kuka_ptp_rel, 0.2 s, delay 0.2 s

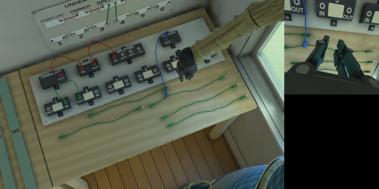R joints 117 29 27 113 89 41 93, 668 -229 109, 7 -10 -99, -35 -94 7, 24. Torso joints 774. Camera 224 287 1571, 30 -19 -94, -53 -85 0

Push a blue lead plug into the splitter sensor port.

PTP_REL {A1 -0.26, A2 0.20, A3 -0.31, A4 0.79, A5 -0.46, A6 -0.53, A7 0.82}
